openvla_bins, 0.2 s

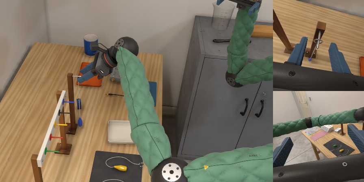R 356 -307 1227, -57 55 -61, -82 -40 40, 110. L -204 -59 1274, -81 42 41, 6 -63 77, 44. Camera 1879, 7 -77 -64

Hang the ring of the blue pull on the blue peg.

128 128 128 128 128 128 255 121 131 131 128 128 128 102
